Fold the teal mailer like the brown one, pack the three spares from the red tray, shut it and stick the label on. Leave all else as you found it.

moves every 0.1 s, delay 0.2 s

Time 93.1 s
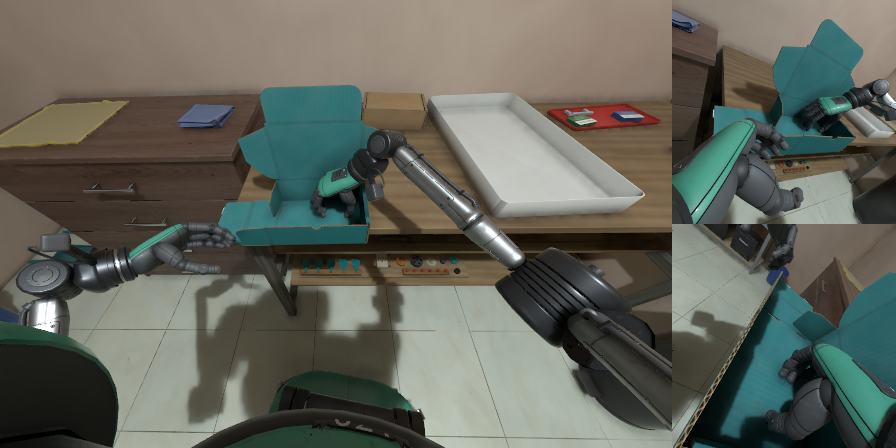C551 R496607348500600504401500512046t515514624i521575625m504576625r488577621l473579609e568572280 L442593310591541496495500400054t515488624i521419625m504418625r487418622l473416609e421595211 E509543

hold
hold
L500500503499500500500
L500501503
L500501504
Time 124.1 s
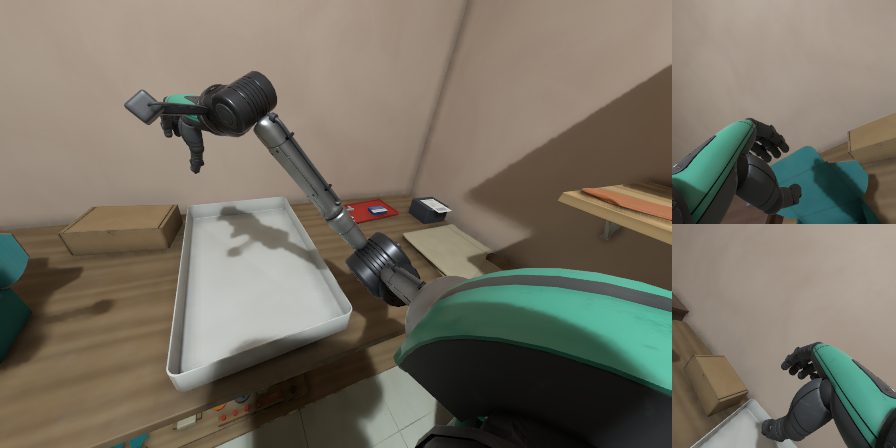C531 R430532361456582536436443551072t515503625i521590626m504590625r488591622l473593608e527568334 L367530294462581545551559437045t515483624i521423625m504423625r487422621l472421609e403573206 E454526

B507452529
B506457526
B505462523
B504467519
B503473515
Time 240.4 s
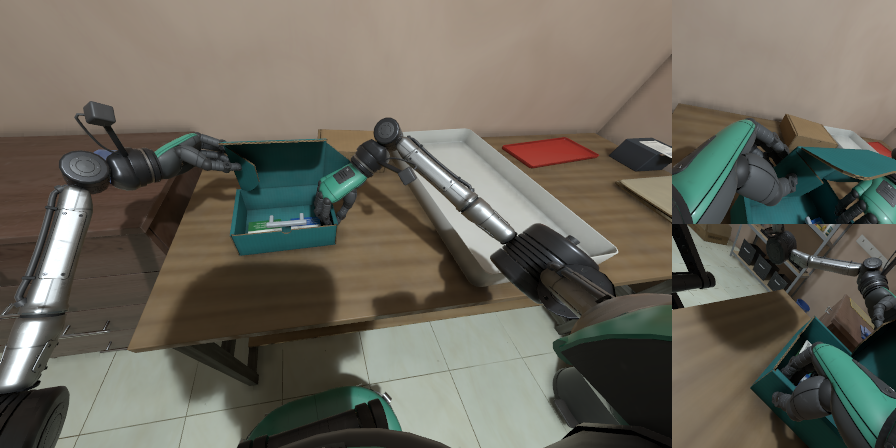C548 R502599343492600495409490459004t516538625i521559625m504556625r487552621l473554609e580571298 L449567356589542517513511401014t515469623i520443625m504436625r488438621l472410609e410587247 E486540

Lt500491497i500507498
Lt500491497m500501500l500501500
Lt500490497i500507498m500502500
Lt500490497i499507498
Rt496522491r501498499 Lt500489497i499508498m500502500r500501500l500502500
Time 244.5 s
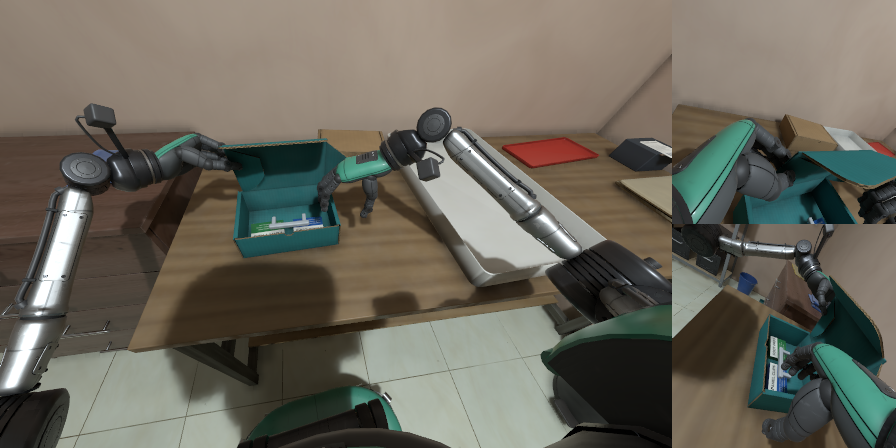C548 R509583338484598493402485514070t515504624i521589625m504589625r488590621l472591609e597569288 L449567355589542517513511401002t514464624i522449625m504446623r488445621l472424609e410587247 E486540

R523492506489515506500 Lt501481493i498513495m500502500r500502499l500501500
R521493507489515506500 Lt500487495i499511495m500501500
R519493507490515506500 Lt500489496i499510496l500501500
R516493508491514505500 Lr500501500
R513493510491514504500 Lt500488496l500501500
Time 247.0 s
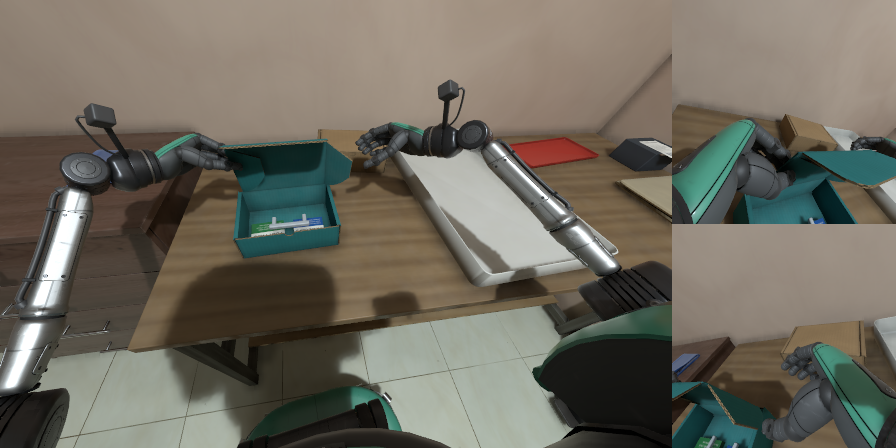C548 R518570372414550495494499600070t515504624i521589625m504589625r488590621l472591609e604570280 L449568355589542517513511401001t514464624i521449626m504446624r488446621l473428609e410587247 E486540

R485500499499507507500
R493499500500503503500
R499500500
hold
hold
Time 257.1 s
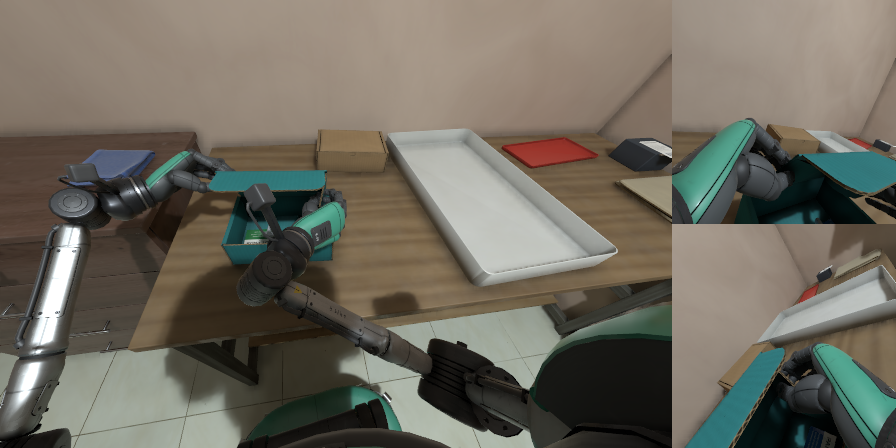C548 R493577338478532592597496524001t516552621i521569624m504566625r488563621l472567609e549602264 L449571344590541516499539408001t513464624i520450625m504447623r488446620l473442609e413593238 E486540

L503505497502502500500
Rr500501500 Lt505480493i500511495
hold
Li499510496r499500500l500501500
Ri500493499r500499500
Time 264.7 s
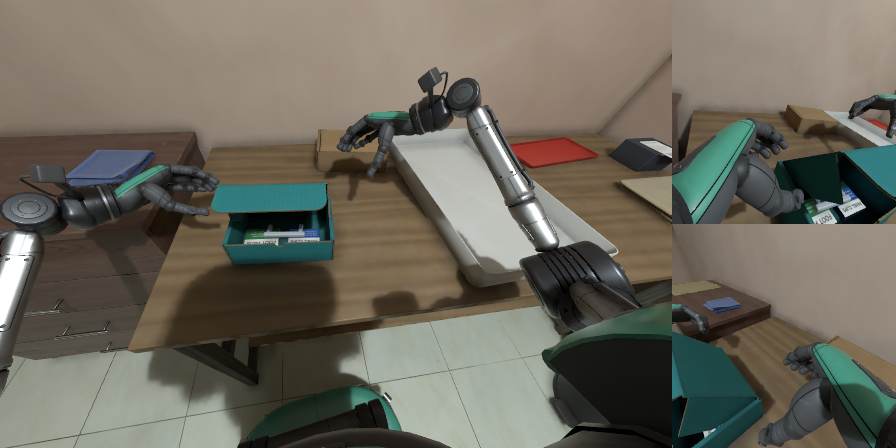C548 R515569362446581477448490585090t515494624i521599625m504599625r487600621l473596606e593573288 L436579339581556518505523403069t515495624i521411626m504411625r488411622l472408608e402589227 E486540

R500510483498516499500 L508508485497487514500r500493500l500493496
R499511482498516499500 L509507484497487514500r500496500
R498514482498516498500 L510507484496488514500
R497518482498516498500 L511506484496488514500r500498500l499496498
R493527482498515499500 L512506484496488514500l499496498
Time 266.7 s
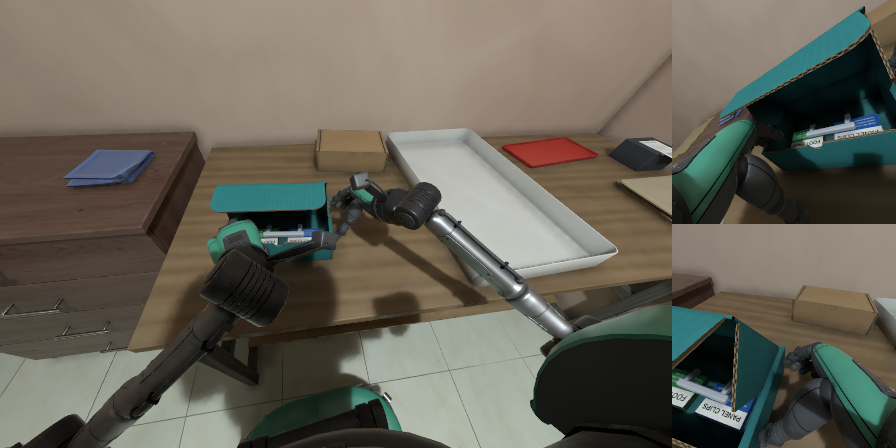C548 R504599345444583502497495600090t515494624i521600625m504599625r487600621l473596606e595587267 L467592313490597523549525416096t515512623i521396625m504394625r487393622l472396602e424597241 E486540

L492519510491507496500
L488520512491506496500
L491514508494504497500
hold
hold
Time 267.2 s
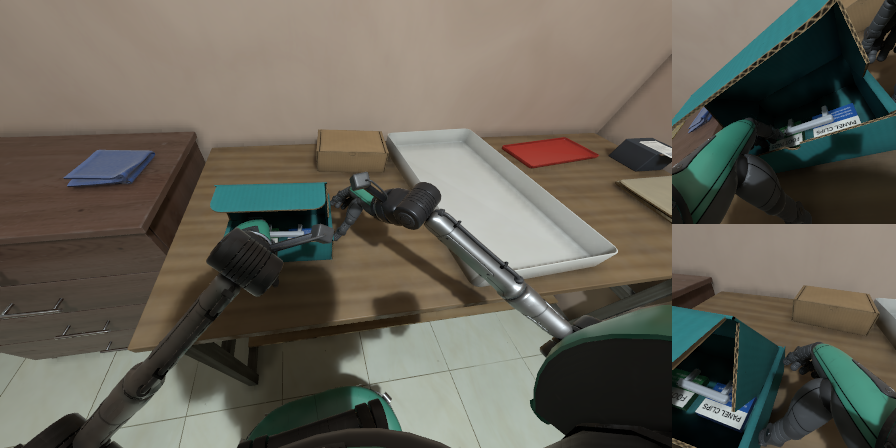C548 R504599345444583502497495600090t515494624i521600625m504599625r487600621l473596606e595587267 L466601318497599510539510409096t515512623i521396625m504394625r487393622l472396602e422597239 E486540

L500499500500500500500
hold
hold
hold
hold
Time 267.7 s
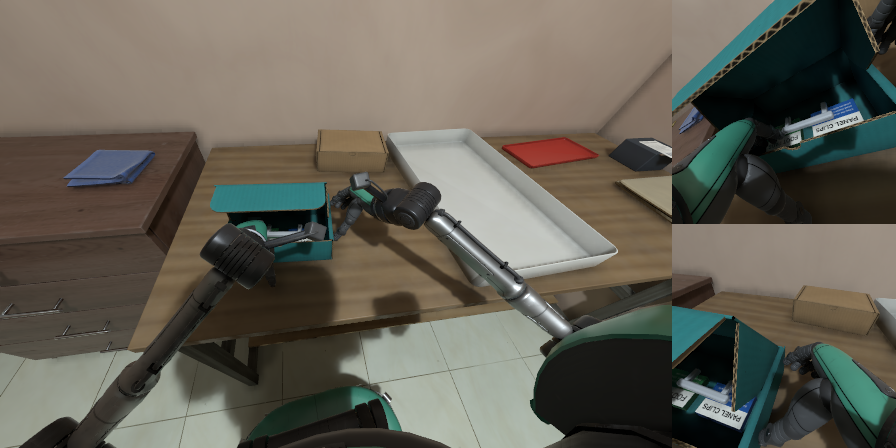C548 R504599345444583502497495600090t515494624i521600625m504599625r487600621l473596606e595587267 L465602319498600509539509408096t515512623i521396625m504394625r487393622l472396602e422597239 E486540

R500499499
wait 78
L500503500
L499506500
L499508500499500500500
L499506500
L499504500
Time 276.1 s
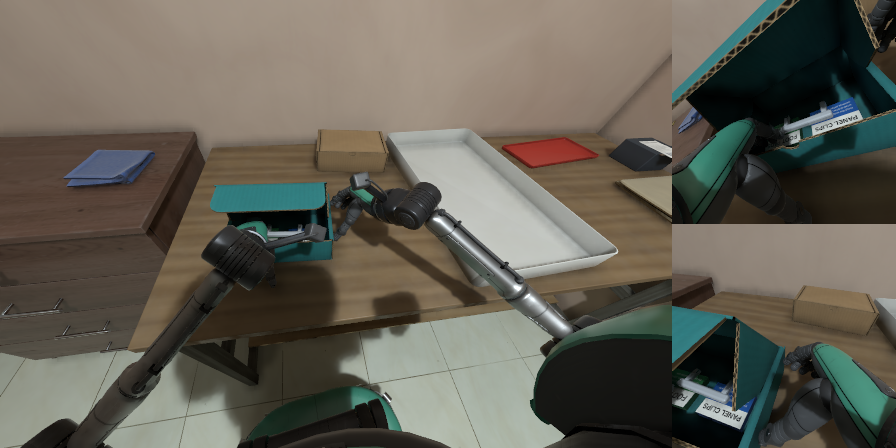C548 R504599345444583502497495600090t515494624i521600625m504599625r487600621l473596606e595587267 L465603319498600509539509408096t515512623i521396625m504394625r487393622l472396602e422597238 E486540

L499503500
L501502500
L502501500
L504500500
L505500501
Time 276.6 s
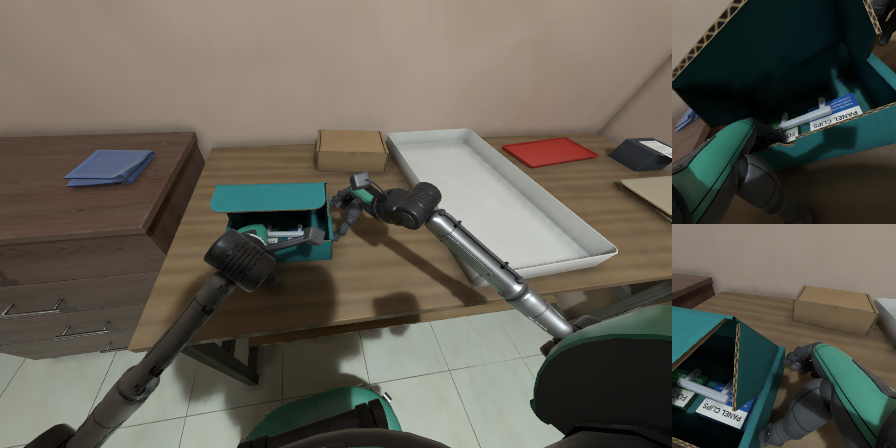C548 R504599345444583502497495600090t515494624i521600625m504599625r487600621l473596606e595587267 L465605319498600508539508408096t515512623i521396625m504394625r487393622l472396602e422597237 E486540

L506500501
L508500500
L509500500
L509500501
hold
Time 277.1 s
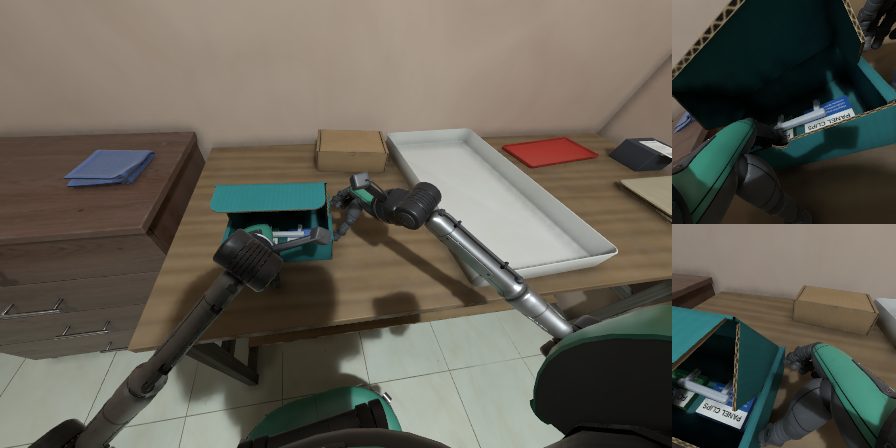C548 R504599345444583502497495600090t515494624i521600625m504599625r487600621l473596606e595587267 L468605319498600508539508408096t515512623i521396625m504393625r487393622l472396602e424598239 E486540

L502500500
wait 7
Lm501502500
hold
hold
hold
hold
Lm499501501
hold
hold
hold
hold
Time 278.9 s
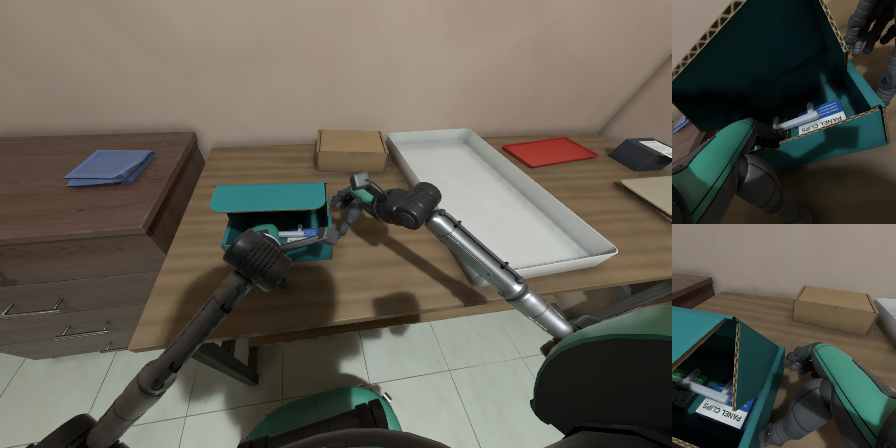C548 R504599345444583502497495600090t515494624i521600625m504599625r487600621l473596606e595587267 L470605319498600508539508408096t515512623i521396625m504394625r487393622l472396602e425598240 E486540

hold
Lm499500500
hold
hold
hold
Lm501500500
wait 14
Lm500500499
hold
hold
Lm500500501
Lm500500501
hold
hold
hold
hold
hold
hold
hold
hold
hold
hold
hold
hold
hold
Lm499501500
hold
hold
hold
hold
hold
hold
Lm501500500
hold
hold
hold
hold
hold
hold
hold
hold
hold
hold
Lm500500501
hold
hold
hold
hold
hold
hold
Lm500500499
hold
hold
L500501500
L500502500
hold
L500503500m500500501
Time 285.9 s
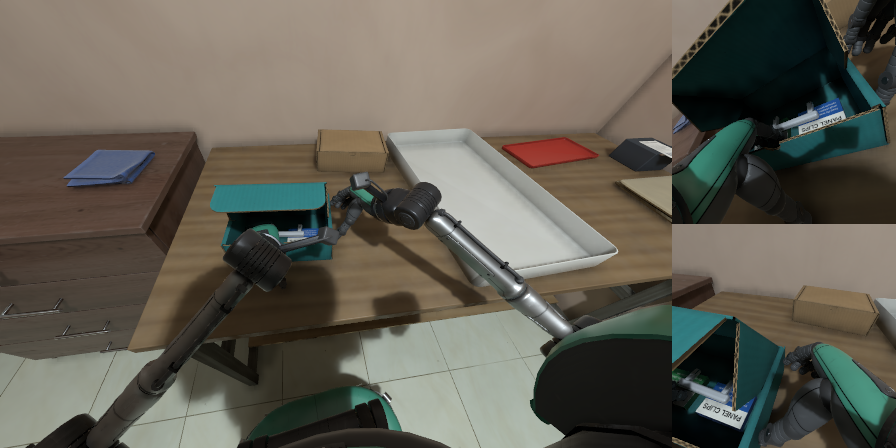C548 R504599345444583502497495600090t515494624i521600625m504599625r487600621l473596606e595587267 L470605319498600508539508408096t515512623i521396625m504393625r487393622l472396602e425598239 E486540

L501503500
hold
L502503500
L504502500m501501501
L506502500
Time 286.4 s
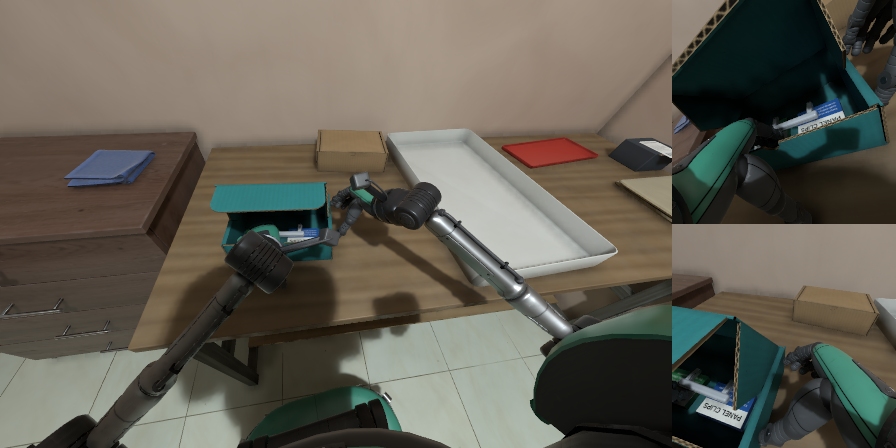C548 R504599345444583502497495600090t515494624i521600625m504599625r487600621l473596606e595587268 L470606319498600509539509408096t515512623i521396625m503393625r487393622l472395602e425598239 E486540

L507502501
L508502501m502503501e503499505
L509502500m502504501
L507502500
L504502500m502505501
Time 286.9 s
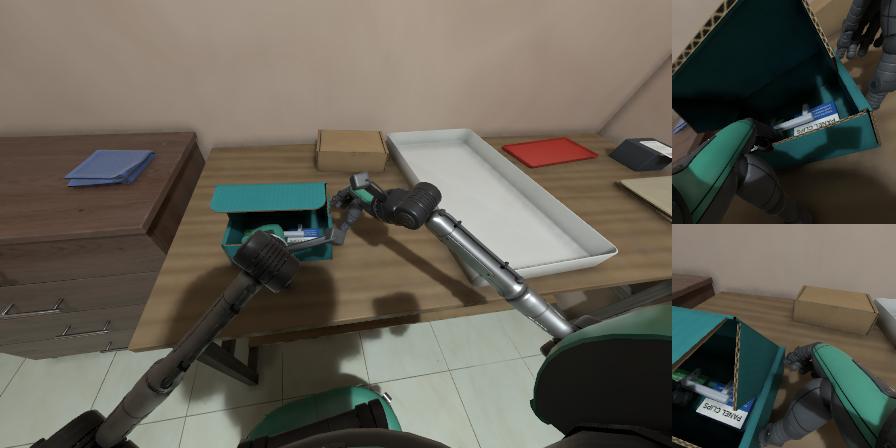C548 R504599345444583502497495600090t515494624i521600625m504599625r487600621l473596606e595587268 L473606320498600509539509408096t515512623i521396625m503391625r487393622l472395602e427598241 E486540

hold
Lm501506500
Lm501506501
hold
hold
Lm500505501
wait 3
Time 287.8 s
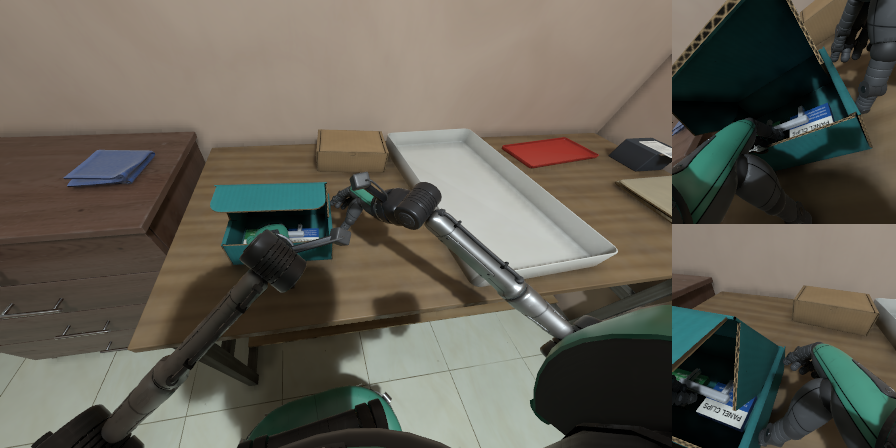C548 R504599345444583502497495600090t515494624i521599625m504599625r487600621l473596606e595587268 L475605320498600509539509408096t515512623i521396625m504394626r487393622l472395602e428598242 E486540

Lm500503501
hold
Lm499503501
hold
hold
hold
hold
hold
hold
hold
Lm500503502
hold
hold
Lm499502501
hold
hold
hold
Lm500502500
hold
hold
hold
hold
hold
hold
Lm499501500
hold
hold
hold
hold
Lm500502501
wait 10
Lm499501501
hold
hold
hold
hold
hold
Lm500502501
hold
R500499501500499500500
R499496509501493498500 L498501500498500499500
R498493518503488497500 L497498499
R497492522504485496500 L497496499498500499500
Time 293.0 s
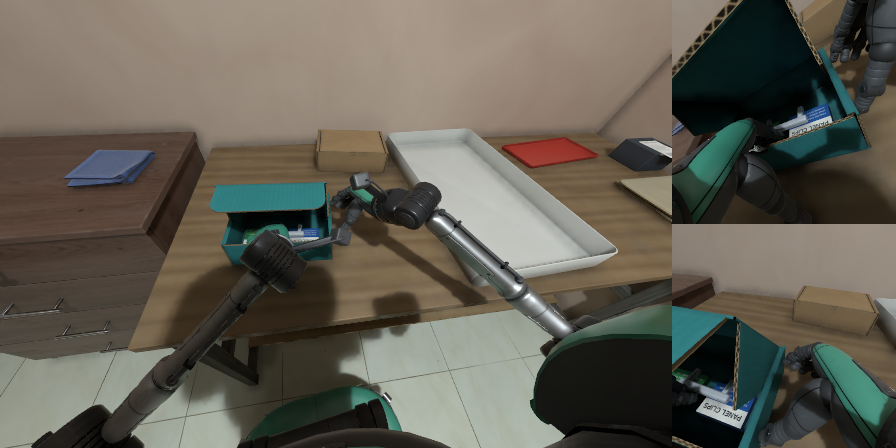C548 R504599345444583502496495600090t515494624i521599625m504599625r487600621l473596606e595587268 L475605320498600509538509408096t515512623i521396625m504394626r487393622l472395602e428598242 E486540

R497492521504484496500 L497495499498500499500
R496493519505484497500 L497494499498501499500m500499499
R495495517505485497500 L496495498498501499500
R493497515505485497500 L496496497498501499500
R491498514505484497500 L495496497497502499500
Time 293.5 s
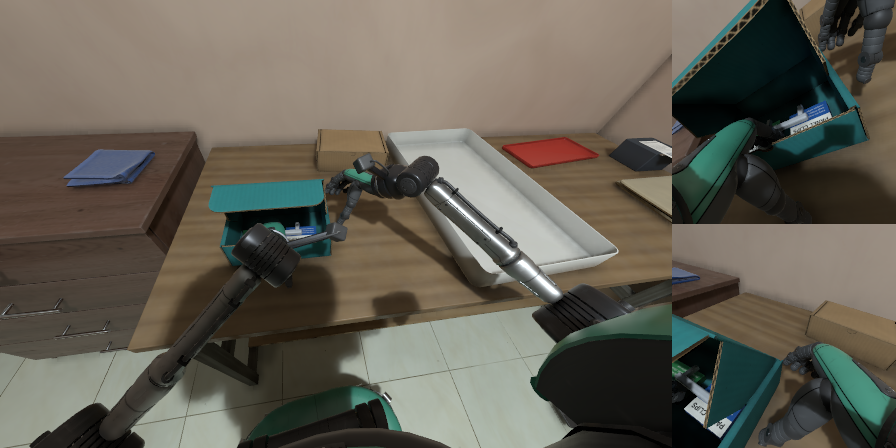C548 R503595355450586493470490595090t515494624i521599625m504599625r487600621l473596606e594581278 L473604319499600506538506408096t515512623i521396625m504395626r487393622l472395602e427597242 E486540

R490500513505484497500 L494496497497504499500
R491500513506485497500 L494496497497505499500
R491500512506485497500 L494497496496506499500
R491499512506485498500 L493497495496507500500
R491499511506485498500 L493497495496507500500
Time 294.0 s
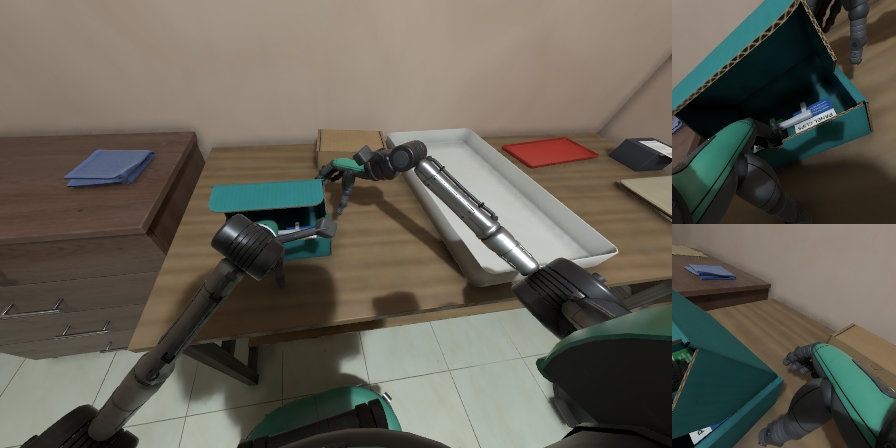C548 R499595362458590487444485582090t515494624i521599625m504599625r487600621l473596606e587578288 L471602317501600502533501406096t515512623i521396625m504394625r487393622l472395602e426597242 E486540

R492499509506485498500 L493497495495508499500
R493500507506484498500 L493497495495508499500
R493500506506485499500 L493498496495507500500
R493500504506485500500 L494499496496506500500
R494501502506485500500 L494499496496506500500
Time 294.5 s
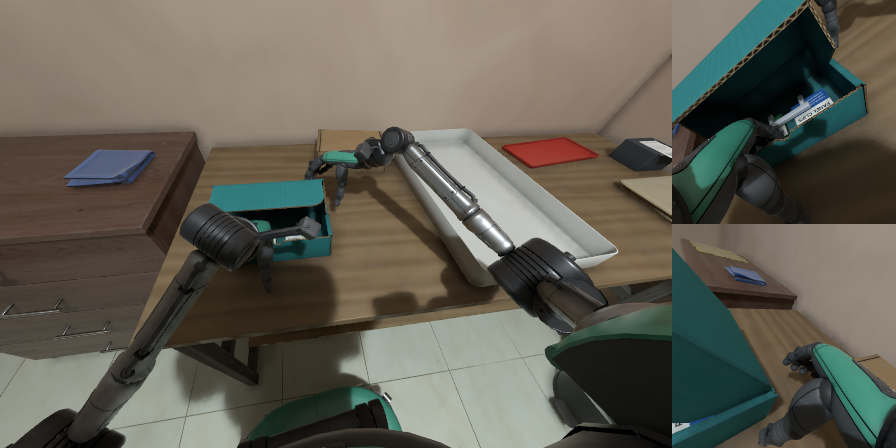C548 R494595367466593486421480559090t515494624i521599625m504599625r487600621l473596606e578575296 L467600314502600493519492402096t515512623i521396625m504394625r487393622l472395602e422596241 E486540

R493501500506485500500 L495500496496505499500
R492502498506485500500 L495500497496505499500
R490502497506485500500 L496501497496505500500
R489503497506485500500 L496501497497504500500
R488504497506485501500 L496501498498503500500
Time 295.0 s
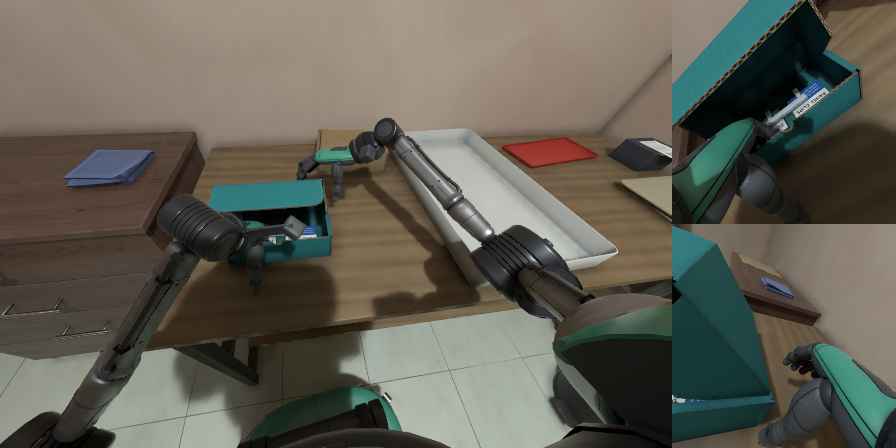C548 R491596368469594487410476535090t515494624i521599625m504599625r487600621l473596606e572573299 L464600312502599486510486402096t515512623i521396625m504394625r487393622l472395602e420595241 E486540

R488505496506485501500 L497501498498502500500
R487505494506485502500 L499502499499501500500i500498499
R487506493505486502500 L500503500i500497499
R491505494503492501500 L500504500
R496503495 L500504500i500497499
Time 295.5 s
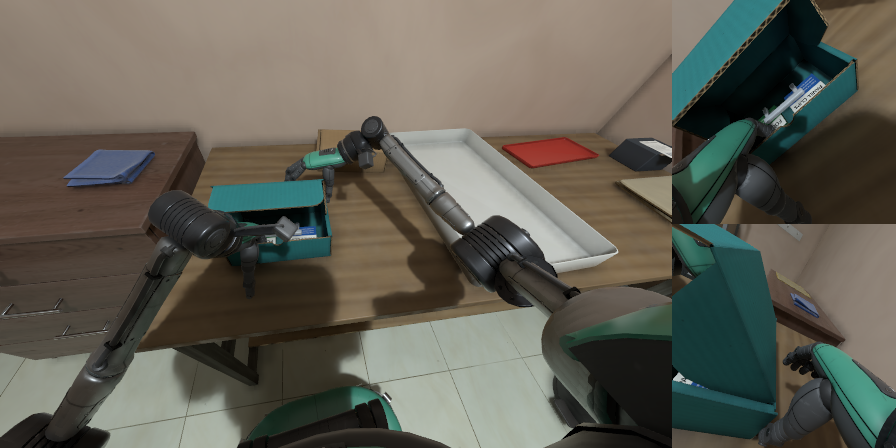C548 R485598366471595489404472507090t515494624i521599625m504599625r487600621l473596606e564571302 L463601311501598482505482402096t515512623i521396625m504394625r487393622l472395602e419595241 E486540

R500503494500500500500 L501505499
R501502494 L501506500
R501501496t501501500 L499505503502501500500i500501500
L498503506504501500500
L499502507505501500500
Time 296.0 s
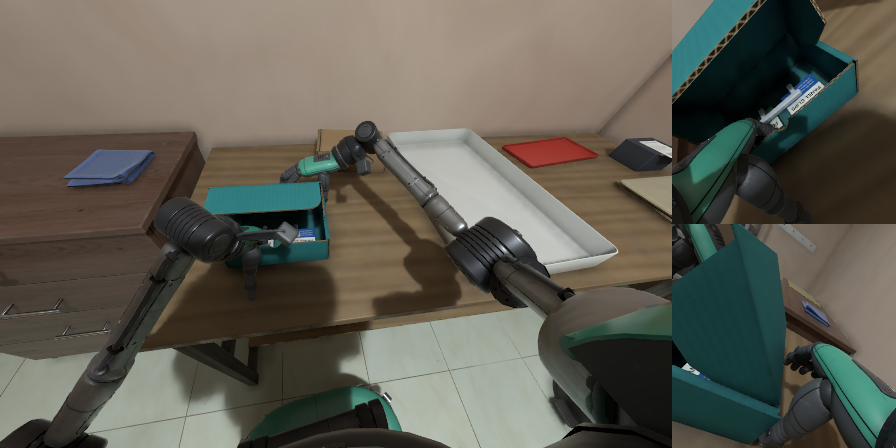C548 R482600363471595489404471499090t514494624i521599625m504599625r487600621l473596606e563573302 L463604312501598482505482402096t515512623i521394624m504394625r487393622l472395602e418595239 E486540

L500502508505501500500
Rt501500501 L501502508505502500500
L501502509505502500500
L501502509505501500500
Rt501501500 L502502509505501500500
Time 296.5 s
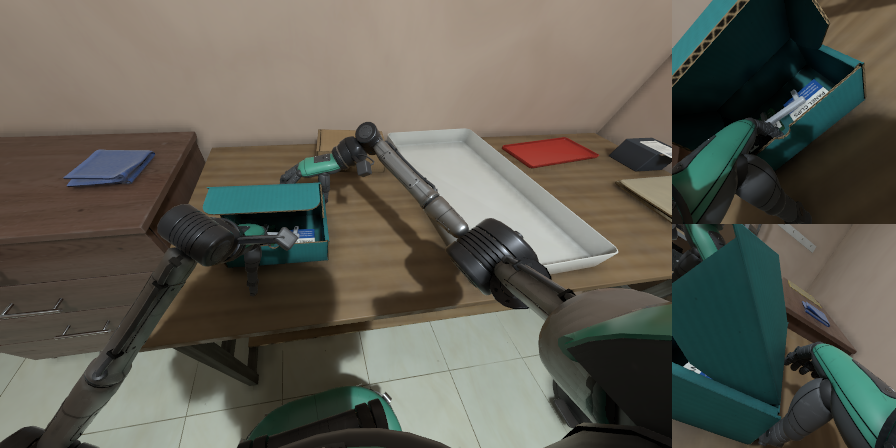C548 R483600363471595489404471499090t515494625i521599625m504599625r487600621l473596606e563573302 L463605316500600490502490400096t515512623i521395624m504394625r487393622l472395602e417595237 E486540

L503502509504501500500
L503502510504501500500
Rt500499499 L504501510504502500500
L504501510504502500500
L503501506
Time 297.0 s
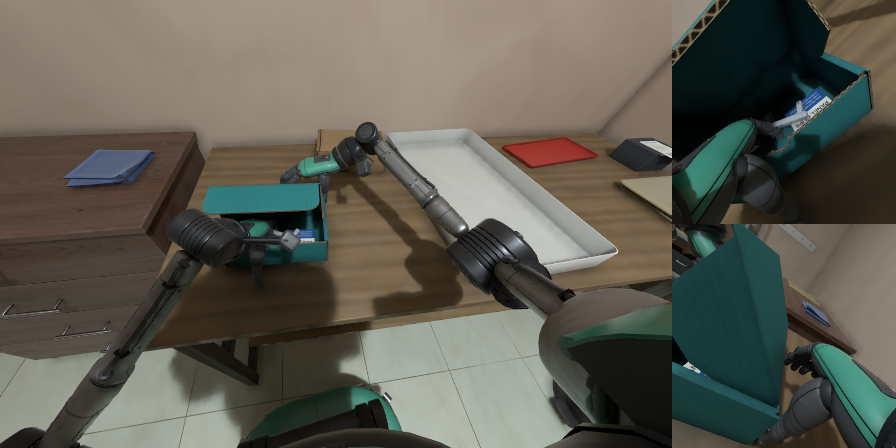C548 R483600363471595489404471499089t516495625i521599625m504599625r487600621l473597606e563573302 L464606321500600498500498400096t515512623i521395624m504394625r487393622l472395602e417596238 E486540

hold
hold
hold
hold
hold
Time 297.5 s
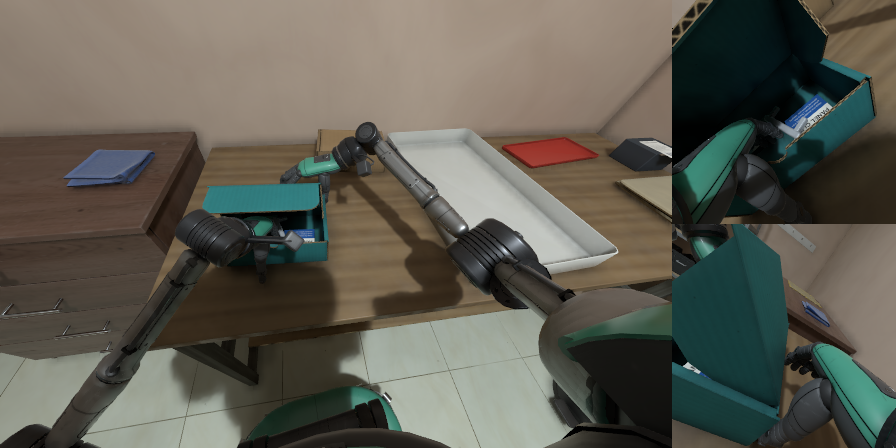C548 R483600363471595489404471499090t516494624i521599625m504599625r487600621l473597606e563573302 L465607324500600501498501400096t515512623i521395624m504394625r487393622l472395602e418596238 E486540

hold
hold
hold
hold
hold
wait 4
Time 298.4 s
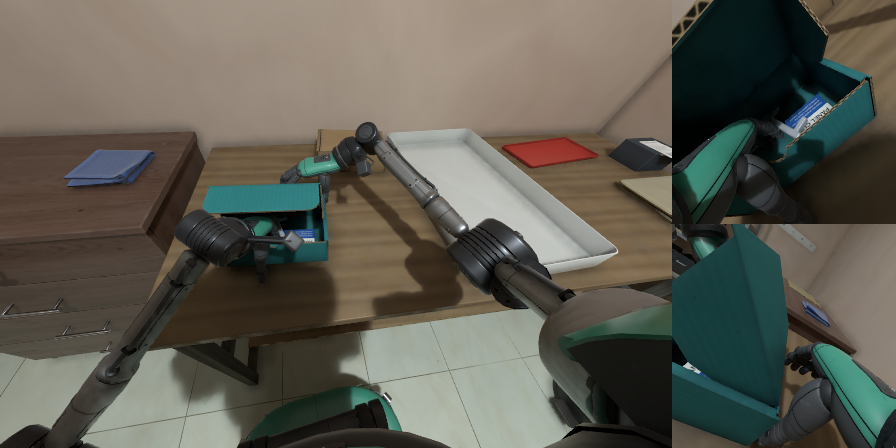C548 R483600363471595489404471499090t516494624i521599625m504599625r487600621l473597606e563573302 L465607324500600501499501400096t515512623i521395624m504394625r487393622l472395602e418596238 E486540

hold
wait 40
L497493495505496500500t500492501i500507501m500503500r500503500l500502501
L495486489510491500500t500487501i500513501m500508500r500508500l500506503
L496482486512489501500t500484501i500516501m500512500r500511500l500508504
L498482485512489502500t500486500i500513500m500512500r500511500
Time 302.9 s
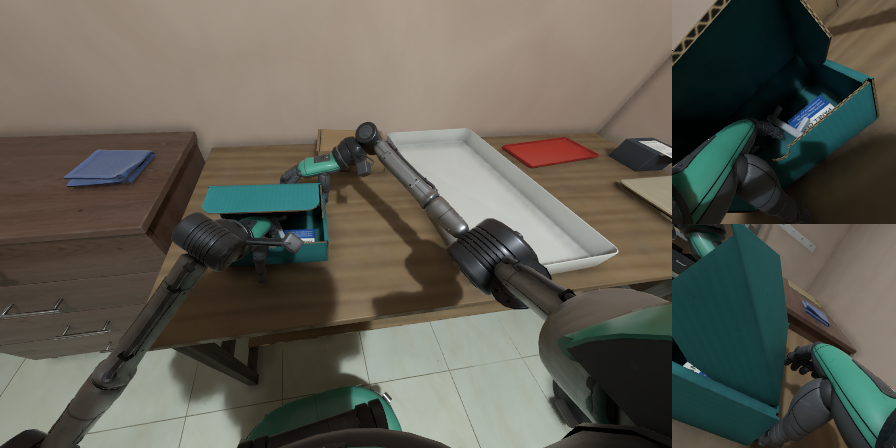C548 R483600362471595489404471499090t516494624i521599625m504599625r487600621l473597606e563573301 L464604322500600508505508400091t515506624i521401625m504397625r487397622l472398603e417596234 E486540

L500482485512488502500t500487500i500513500m500512500r500511500l500504502e499502489
L503483484513488502500t500487500i500512500m500512500r500511500l501507503
R498499499 L505482484513487503500t500493500i500506500m500512500r500511500l501511503
R497499498 L506482483512487504500t500495500i500505500m500511500r500511500l501511502
R496499498 L508480483510487504500t500497500m500505500r500505500l500507501
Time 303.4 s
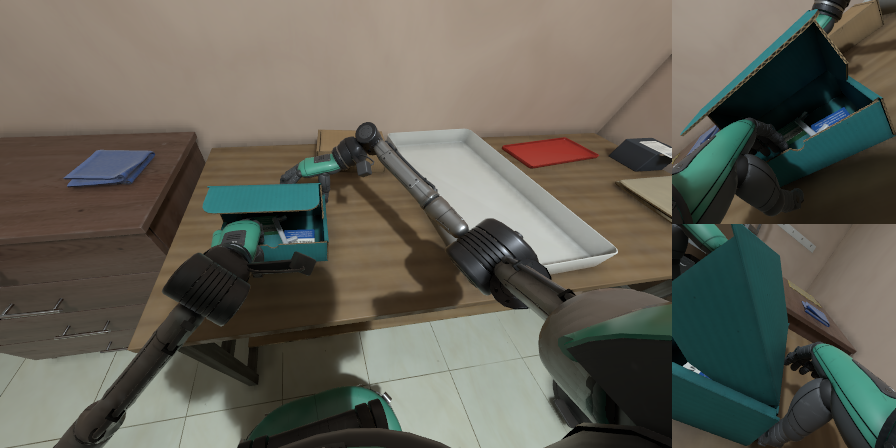C548 R483600363471595489404471499090t515494624i521599625m504599625r487600621l473597606e563573302 L464596316494596528523528407055t515487624i521420625m504414625r487413622l472407608e417598229 E486540

R495500498 L510478483507488503500t500500501i500501500m500499500r500505500l500506500
R495500498 L511475482505488502500t500492500i500505500m500501500l500505500e533509510
R496500498t500501501 L512473482503489502500t500501500i501500500m500501500l500504500e541509511
R498499498 L512470484501491501500t500493499i500504500m500504500e546507511
R499499499 L511467489500493501500t500503500i500498500m500501500e549503511
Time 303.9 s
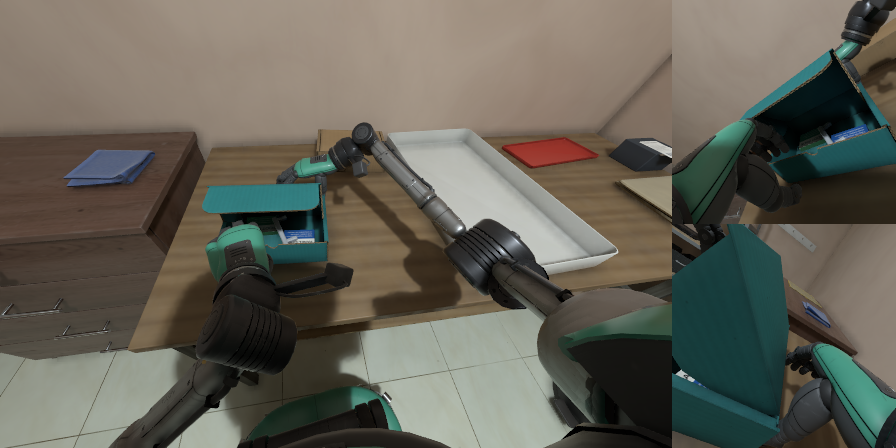C548 R480600362471595489404471499091t515494624i521599625m504599625r487600621l473597606e562573302 L468582306480590538542543420042t515481625i521425625m504422625r488422622l473420609e431602232 E486540

L508465496m500501500e546499513
L506464503499501500500t500503500e537494521
L506465510499505500500e530490526
L506468514499507500500
L505473521500511500500e510487527
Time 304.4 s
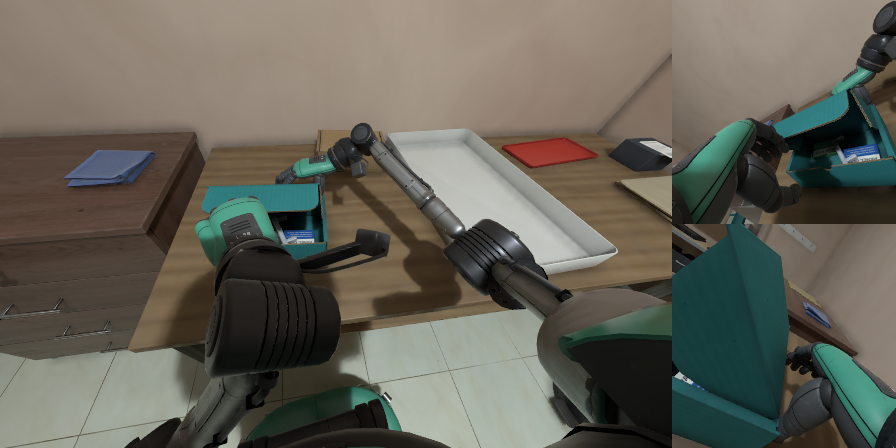C548 R480600361471595489404471499090t515495625i521599625m504599625r487600621l473597606e562573302 L472565305479591537545543421045t515483624i521424625m504423625r488422622l473421609e452600241 E486540

L502478527500515500500e492487528
L499484530501517500500e478488525
Rt500499499 L496489532501518500500e470489520
L495494532501519500500e466491515
L494496530501518500500e465492510
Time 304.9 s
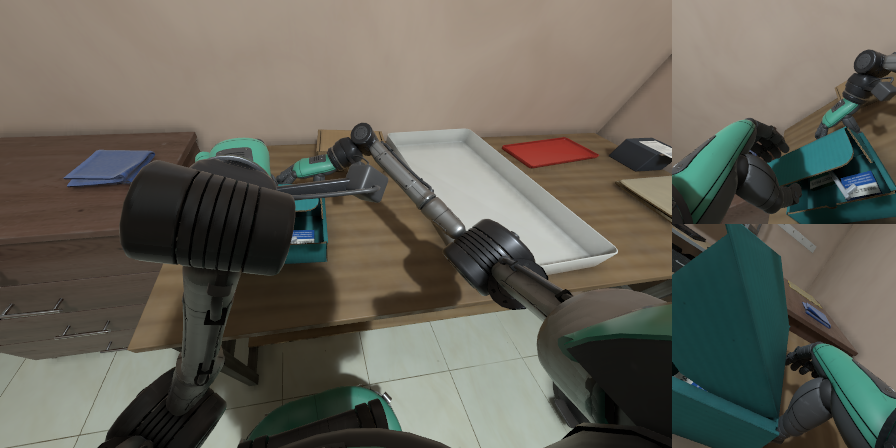C548 R480600361471595489404471499089t515495625i521599625m504599625r487600621l472597606e562573302 L474555319489591541523542412045t515483624i521423625m504423625r488422622l473421609e448594254 E486540

L496498519501511499500e476495505
L498499507
hold
hold
R500499499 L499508500500501500500e488502495
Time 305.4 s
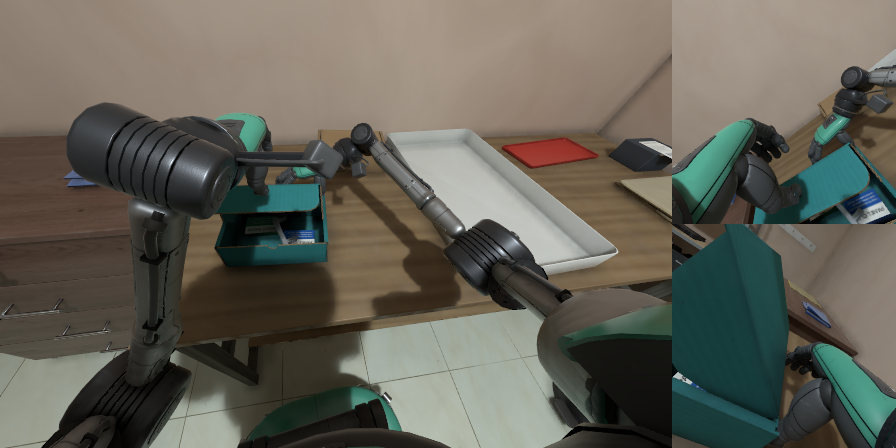C548 R480600361471595489404471499090t515494624i521599625m504599625r487600621l472597606e562573302 L472553327496590543508543410045t515483624i521423625m504423625r488422622l473421609e439591257 E486540

R500499498 L499515499e478503492
R500500498 L499516498e478503491
R500500498 L500512497e483502492
R500499498t501501501 L500510497e486501493
L501511497e487501493
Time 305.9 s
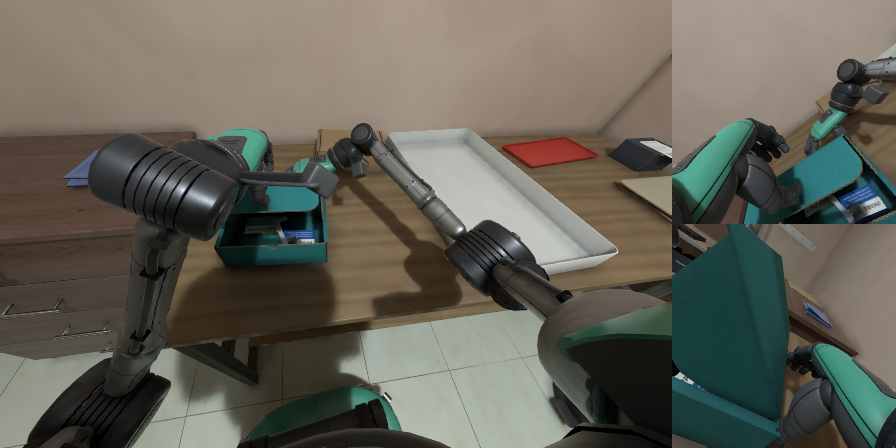C548 R480600361471595489404471499091t514494624i521599625m504599625r487600621l472597606e563573301 L472558326496590543508543410045t515483624i521423625m504423625r488422622l473421609e433592255 E486540

L500512499
L500513500
L500514501t500501500
Rt502501500 L500514501501500500500
L499513501505500501500e496510480
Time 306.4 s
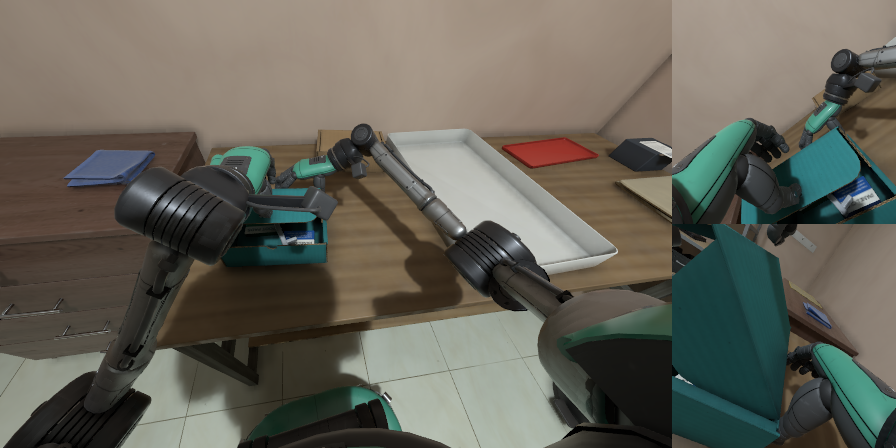C548 R480600361471595489404471499090t514494624i521599625m504599625r487600621l472597606e563574301 L472565326496590543508543410045t515483624i521423625m504423625r488422622l473421609e427593251 E486540

L499512501510500501500e493511474
L500512502512500501500
L500512503511500501500
Rt502501500 L499511507503501500500t500498501
L499511511494500499500
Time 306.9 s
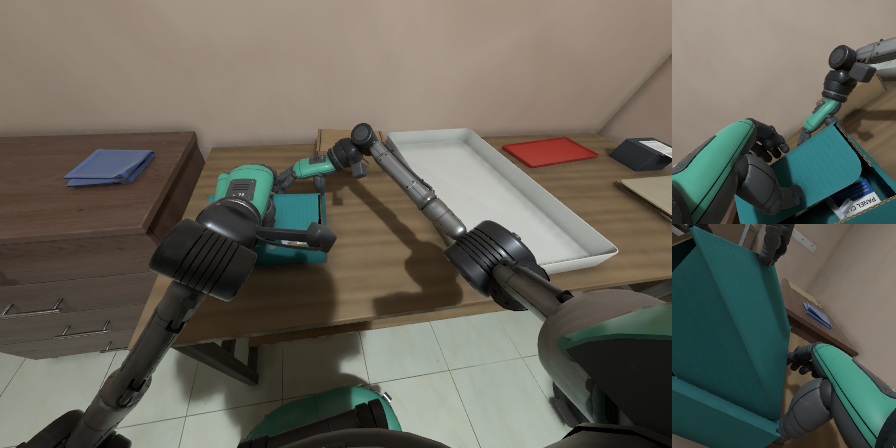C548 R480600361471595489404471499090t514495624i521599625m504599625r487600621l472597606e563573301 L472571327495583555507556417046t515485624i521423625m504423625r488422622l473421609e423597239 E486540

L499511513489500499500
L499512511489500499500t500497500
Rt503500500 L499512506495500500500
Rt503499501 L500512500502500500500t501495499
L500514495508500501500
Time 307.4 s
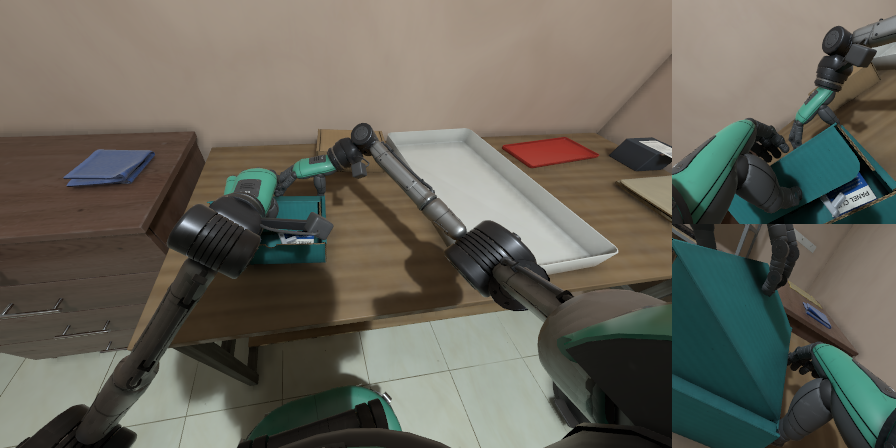C548 R480600361471595489404471499089t515495624i520599625m504599625r487600621l472597606e562573301 L472577331496590544507544411049t514487625i521423625m504423625r488422622l473421609e425597242 E486540

Ri502500501 L501514492511500501500t502492499
L501509494509500501500
Lt502493500
Rt501502500i501498500m500499500 Lt503494500
Rt501506502i501496501m500498501
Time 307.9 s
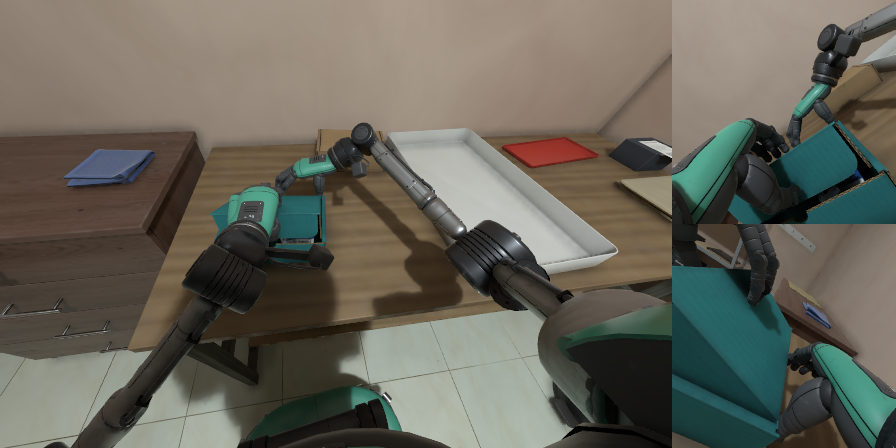C548 R480600361471595489404471499091t515493625i520600626m504599625r487600621l472598606e563573301 L472582329495584554507554416045t514484624i521423625m504423625r488422622l473421609e422599233 E486540

Rt501511502i501493501m500496500r500494500l500497501 L500501501500500500500
Rt501516502i501491501m500494500r500493500 L500502498496501499500t503495500
Rt501514502i501491501 L500503496492502499500t504495500
Rt501511500i501492500m500496500r500497500l499500500 L500504495490503499500
R501500500t501507499i501494500m500497500r500497500l499501500 L500505494489502500500
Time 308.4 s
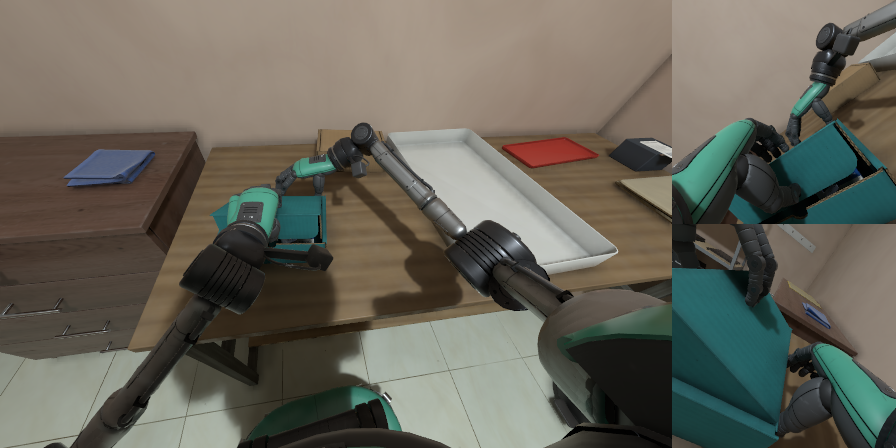C548 R480600361471595489404470499070t514508627i519593626m504594625r487594621l473592608e563573301 L472582328497587549506549413046t515483624i521422625m504422625r488422622l473421609e422599234 E486540

R502496506500502500500i501495500m500497500l499501500 L500506493488501499500
R502490513500503500500t500504499i501495500m500496500r500496500l500499500 L500507493487500499500t500496500i500503500m500503500
R501481512501503500500t500505499i500494500m500494500r500494500l500496501e499487508 L500508493488500499500m500504499
R500476507t500489498i501505499m500499500r500498500l500495501e501487508 L500508494489500500500t498501500m500505499
R500481503t500494499i501501499m500496500r500495500l500494500 L500505496493500500500t498504500
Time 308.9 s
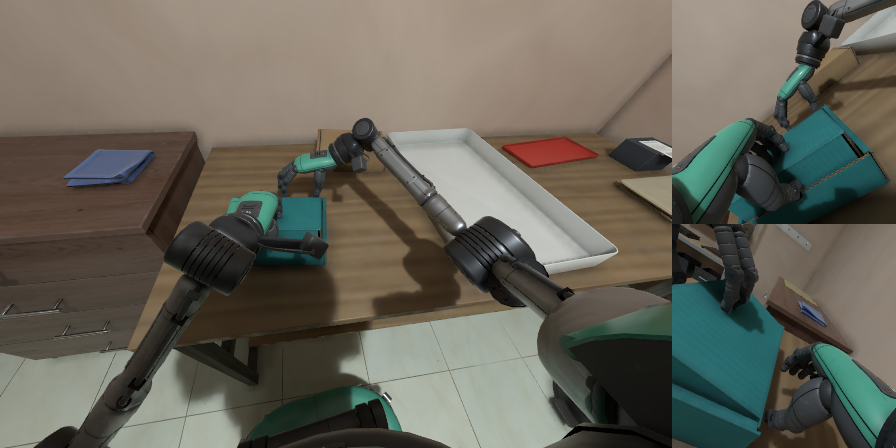C548 R480597364470595489404470502057t515516626i520586626m504589625r487590621l472591609e562572302 L472585324499595532504532406042t517479624i521423625m504421626r488422622l473421609e424598237 E486540

Rt500499499i500496499m500491500r500495500l500495500 Li500499500
Rt500503500i500490500m500489500r500490500l500496500 Li500499500m500504500
R500500500t500504500i500495500m500495500r500495500l500495500
R500495500t500504500i500495500m500497500r500495500 L500501499499500500500
R500482502 L500505499496500500500
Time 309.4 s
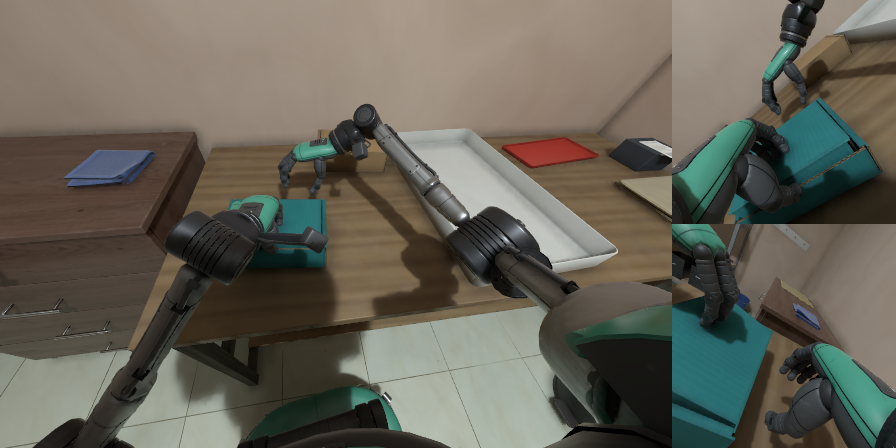C548 R480591365470595491404471503051t515513625i521580626m504578625r488580621l472583609e562569304 L472587323499597525504525403045t516483625i521423625m504423625r488422622l473421609e425598239 E486540

R499471503t500504500m500498500 L500508498493500499500
R499469503t500499500 L500508498492500499500m501503499
R504474501500502501500t500502500i500498500 L500506498495500500500
R516477499501506506500t499500500i500499500 L500505499497500500500
R527480496502511510500t500501500 L500505499
